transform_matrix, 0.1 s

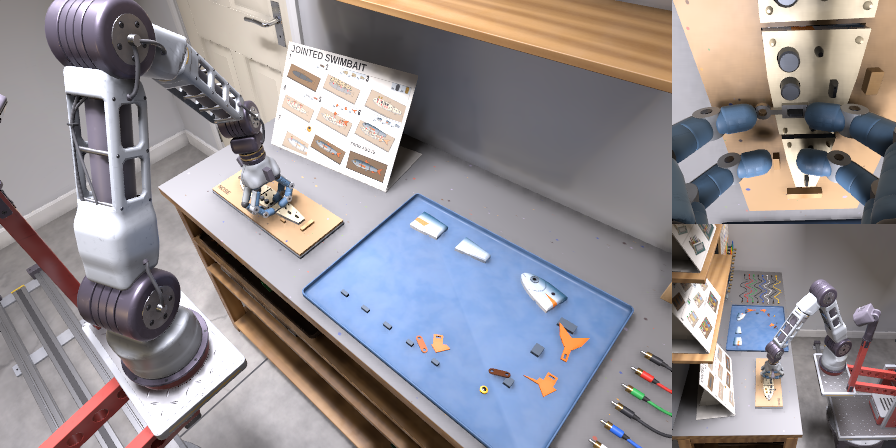R 706 123 29, 0 -20 -98, 100 -2 0, 31, tips 18 -25 131, 18 22 131, -18 16 129, -18 -17 129. Base. Camera 290 -616 806, 44 54 -72, 70 -71 -9
matrix: 0.016 1.000 -0.002 0.706 0.980 -0.016 -0.198 0.123 -0.198 0.001 -0.980 0.029; gripper: 0.031; thumb: 0.018 -0.025 0.131; index: 0.018 0.022 0.131; middle: -0.018 0.016 0.129; ring: -0.018 -0.017 0.129
base: 0.000 0.000 0.000

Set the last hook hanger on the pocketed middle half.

matrix: 0.015 1.000 -0.002 0.705 0.980 -0.016 -0.198 0.123 -0.198 0.001 -0.980 0.028; gripper: 0.016; thumb: 0.018 -0.023 0.130; index: 0.018 0.018 0.129; middle: -0.018 0.016 0.128; ring: -0.018 -0.017 0.128
